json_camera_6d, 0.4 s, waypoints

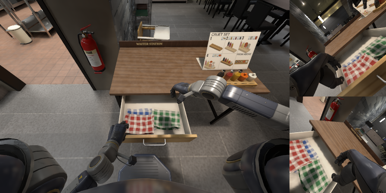R 179 11 593, 0 58 81, -41 -74 53, 32, tips 15 23 124, 24 71 126, 7 70 125, -10 40 66, -21 40 59. L -110 194 586, 5 26 96, -14 96 -26, 27, tips 15 -25 125, 24 -67 126, 6 -67 126, -10 -40 66, -21 -39 59. Base. Head 0 54. Camera 1451, 0 -58 -81
{"right": {"position": [0.179, 0.011, 0.593], "rotation": [-0.913, 0.332, -0.236, -0.407, -0.743, 0.531], "gripper": 0.032, "thumb": [0.015, 0.023, 0.124], "index": [0.024, 0.071, 0.126], "middle": [0.007, 0.070, 0.125], "ring": [-0.010, 0.040, 0.066], "little": [-0.021, 0.040, 0.059]}, "left": {"position": [-0.110, 0.194, 0.586], "rotation": [0.989, 0.120, -0.085, -0.138, 0.957, -0.256], "gripper": 0.027, "thumb": [0.015, -0.025, 0.125], "index": [0.024, -0.067, 0.126], "middle": [0.006, -0.067, 0.126], "ring": [-0.010, -0.040, 0.066], "little": [-0.021, -0.039, 0.059]}, "base": [0.000, 0.000, 0.000], "head": [0.000, 0.949]}

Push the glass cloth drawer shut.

{"right": {"position": [0.179, 0.011, 0.592], "rotation": [-0.913, 0.333, -0.235, -0.407, -0.743, 0.531], "gripper": 0.032, "thumb": [0.015, 0.023, 0.124], "index": [0.024, 0.071, 0.126], "middle": [0.007, 0.070, 0.125], "ring": [-0.010, 0.040, 0.066], "little": [-0.021, 0.040, 0.059]}, "left": {"position": [-0.098, 0.222, 0.591], "rotation": [0.997, 0.070, -0.041, -0.077, 0.976, -0.206], "gripper": 0.010, "thumb": [0.015, -0.033, 0.125], "index": [0.024, -0.058, 0.126], "middle": [0.006, -0.058, 0.126], "ring": [-0.010, -0.040, 0.066], "little": [-0.021, -0.039, 0.060]}, "base": [0.000, 0.000, 0.000], "head": [0.000, 0.949]}
